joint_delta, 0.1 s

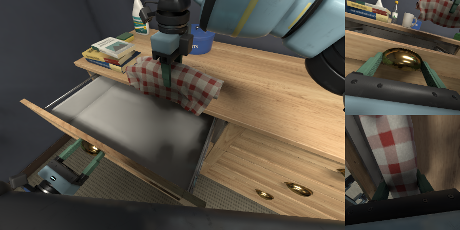R joints 137 4 -83 73 101 -101 4, 530 28 980, 0 0 -100, 92 -39 0, 55. L joints -23 38 14 138 -163 -10 -164, 360 297 799, 92 -39 0, -39 -92 0, 92. Torso joints 307. Base. Head 4 53. Camera 219 5 1200, 61 5 -79, 7 -100 0

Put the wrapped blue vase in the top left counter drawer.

R496445498492500515549490 L498503501494502497502490 T501 B500500500 E500500
